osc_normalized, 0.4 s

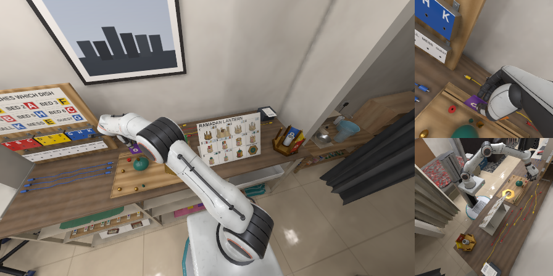R 696 462 902, -7 0 -100, 100 -1 -7, 14, tips 22 48 176, 33 84 178, 9 85 178, -14 57 94, -30 55 84. Base. Head -15 48. Camera 19 139 1596, 65 -17 -74, -26 -97 0

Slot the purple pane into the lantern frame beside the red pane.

[-0.003, -0.004, -0.038, 0.000, 0.000, 0.000, 0.99, 0.001, 0.030, 0.000, 0.001, -0.048, -0.002, 0.000, -0.040, -0.002, 0.000, 0.000, 0.000, 0.000, 0.000, 0.000, 0.000, 0.000, 0.000, 0.000, 0.000]
